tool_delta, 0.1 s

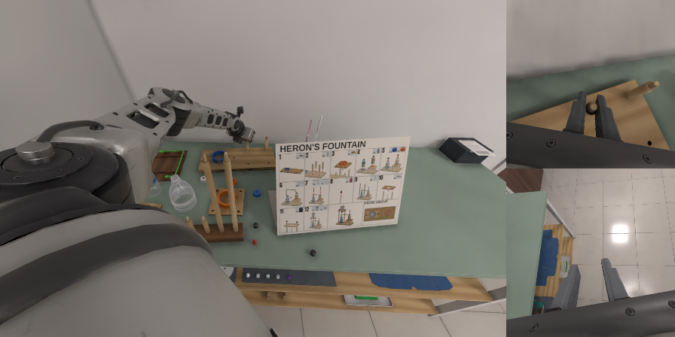R 526 170 -187, 56 82 10, 18 0 -98, 31. L -26 488 717, 29 77 58, 89 0 -45, 14. Base. Head 45 43. Camera 573, 0 69 73, 100 0 0

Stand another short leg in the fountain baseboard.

R500500500 L500502501501499501486 B500500500 E499500
